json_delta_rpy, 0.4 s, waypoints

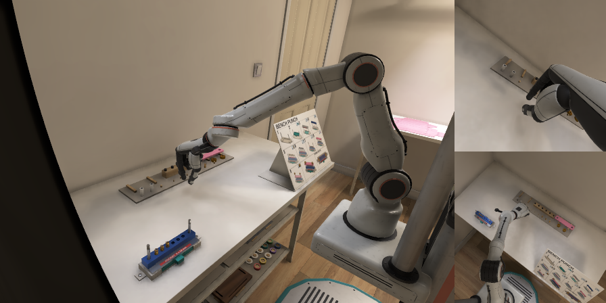R 656 302 884, 10 -1 -100, 100 1 10, 5, tips 21 47 177, 23 85 178, 9 62 105, -14 57 94, -30 55 84. Base. Camera -16 913 1406, 57 -71 -41, -76 -64 7

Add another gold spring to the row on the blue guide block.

{"arm": {"position": {"x": 95.6, "y": -122.7, "z": -7.1}, "rotation": {"roll": 0.6, "pitch": -0.6, "yaw": -0.4}, "thumb": {"thumb_x": -0.1, "thumb_y": 0.1, "thumb_z": 0.0}, "index": {"index_x": -0.1, "index_y": 0.0, "index_z": 0.0}, "middle": {"middle_x": -0.1, "middle_y": 0.2, "middle_z": -0.4}, "ring": {"ring_x": -0.1, "ring_y": -0.5, "ring_z": 0.0}, "little": {"little_x": -0.2, "little_y": 0.6, "little_z": -0.8}}, "base": {"forward": 0.2, "left": 0.0, "turn_left": 0.0}}
